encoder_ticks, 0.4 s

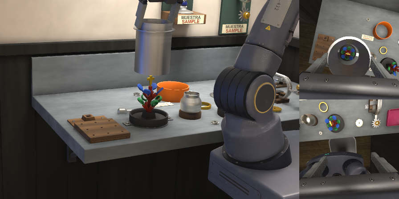R joints -35 0 3 95 -16 98 37, 307 -133 327, 0 0 -100, 0 -100 0, 110. L joints -80 50 -119 98 38 77 -31, 427 242 297, 34 5 -94, 14 -99 0, 100. Torso joints 502. Base. Camera -792 911 499, 84 -46 -29, -46 -88 6
1653,2044,2077,3128,1866,3159,2467,110,1143,2613,696,3158,2483,2922,1690,100,502,0,0,2048

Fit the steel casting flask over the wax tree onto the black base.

1653,2043,2077,3130,1866,3158,2468,110,1145,2620,703,3180,2493,2903,1680,90,502,0,0,2048
